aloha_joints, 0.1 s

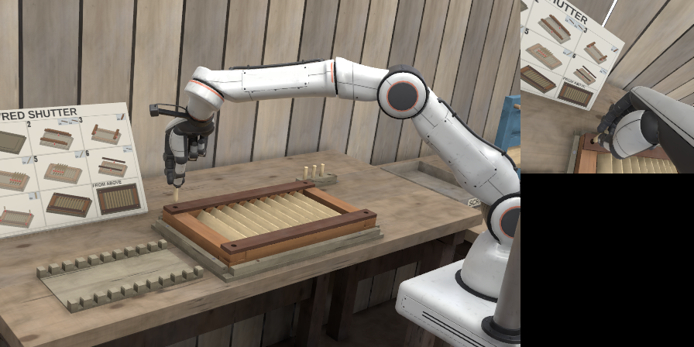R joints -41 45 58 -57 74 54, 708 426 144, 0 0 -100, 94 -35 0, 0, tips 22 56 176, 33 76 178, 8 75 177, -14 61 80, -31 59 72. Torso joints 465. Base. Camera -585 1319 725, 70 -63 -33, -64 -76 11
[-0.719, 0.777, 1.017, -0.997, 1.295, 0.944, 0.00, 0.022, 0.056, 0.176, 0.033, 0.076, 0.178, 0.008, 0.075, 0.177, -0.014, 0.061, 0.080, -0.031, 0.059, 0.072, 0.465, 0.000, 0.000, 0.000]

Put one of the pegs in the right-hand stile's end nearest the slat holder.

[-0.726, 0.757, 1.066, -1.017, 1.253, 1.002, 0.00, 0.022, 0.067, 0.172, 0.032, 0.070, 0.176, 0.008, 0.070, 0.175, -0.015, 0.061, 0.080, -0.030, 0.059, 0.073, 0.465, 0.000, 0.000, 0.000]
